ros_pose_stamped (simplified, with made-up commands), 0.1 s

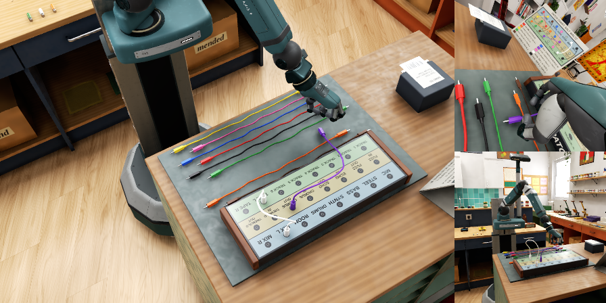R 520 376 81, 1 0 -100, 78 62 0, 12, tips 17 27 106, 18 66 108, 6 43 74. Base. Camera 1245 -135 1147, -56 16 -81, 38 92 -7
pose: {position: {x: 0.5203, y: 0.3761, z: 0.0812}, orientation: {x: 0.435, y: 0.900, z: -0.001, w: 0.004}}
gripper: {position: 0.0123}
thumb: {thumb_x: 0.0174, thumb_y: 0.0273, thumb_z: 0.1063}
index: {index_x: 0.0176, index_y: 0.0661, index_z: 0.1076}
middle: {middle_x: 0.0065, middle_y: 0.0432, middle_z: 0.0743}
base: {forward: 0.0000, left: 0.0000, turn_left: 0.000}

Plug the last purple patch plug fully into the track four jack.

pose: {position: {x: 0.5191, y: 0.3770, z: 0.0611}, orientation: {x: 0.440, y: 0.898, z: -0.001, w: 0.001}}
gripper: {position: 0.0125}
thumb: {thumb_x: 0.0178, thumb_y: 0.0270, thumb_z: 0.1065}
index: {index_x: 0.0178, index_y: 0.0663, index_z: 0.1076}
middle: {middle_x: 0.0065, middle_y: 0.0431, middle_z: 0.0743}
